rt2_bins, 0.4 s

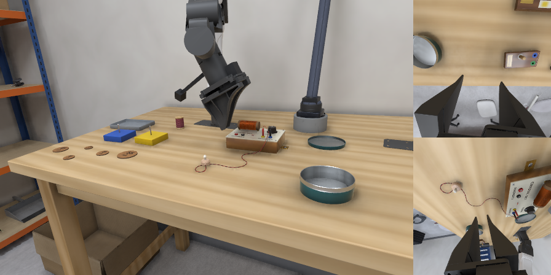R 330 -120 911, -6 44 -89, -99 -11 1, 20. L 399 297 932, -1 -1 -100, 8 100 -1, 75. Camera 846 196 1077, -77 -55 -31, -56 82 -7

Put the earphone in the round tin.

0 170 105 110 140 127 128 186 128 128 128 128 128 128 0
